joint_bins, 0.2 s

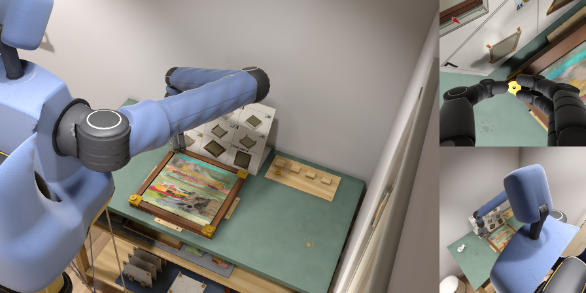R joints 82 25 -113 95 -64 -10 -68, 711 -78 45, -1 0 -100, -67 -74 0, 12, tips 0 -19 158, 15 15 159, -15 17 160. Torso joints 929. Base. Camera -646 -861 1571, 66 28 -70, 43 -90 5

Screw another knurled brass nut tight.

121 131 140 127 120 122 201 0 128 128 128 128 128 128 128 128 128 128 128 128 128
